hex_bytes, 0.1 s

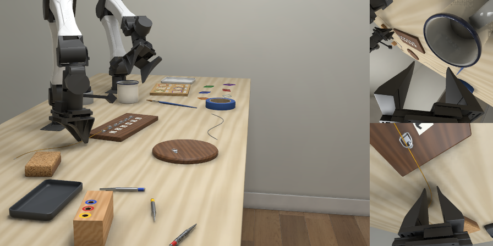R -285 415 1382, -6 99 -8, 79 0 -62, 26. L -182 324 1916, 19 60 -77, 64 52 56, 75. Camera 432, 0 26 97, 100 -1 0

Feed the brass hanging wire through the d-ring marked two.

8037FE813809803803A6F800800800800800800000
